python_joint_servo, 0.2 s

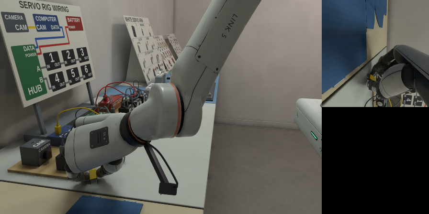R joints -40 46 100 101 -55 -88, 669 247 26, 30 -68 -67, 91 41 0, 0, tips 26 58 175, 31 90 178, 8 53 98, -14 52 85, -30 52 79. Torso joints 584. Base. Camera 402 775 344, 21 -94 -28, -98 -22 1
arm.servo_j([-0.703, 0.811, 1.743, 1.765, -0.965, -1.532])
arm.gripper.move(0.000)
arm.move_thumb(0.026, 0.058, 0.175)
arm.move_index(0.031, 0.090, 0.178)
arm.move_middle(0.008, 0.053, 0.098)
arm.move_ring(-0.014, 0.052, 0.085)
arm.move_little(-0.030, 0.052, 0.079)
torso.move(0.584)
base.move(0.000, 0.000, 0.000)

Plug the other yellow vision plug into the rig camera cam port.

arm.move_thumb(0.027, 0.067, 0.171)
arm.move_index(0.031, 0.085, 0.177)
arm.move_ring(-0.014, 0.051, 0.086)
arm.move_little(-0.029, 0.052, 0.079)
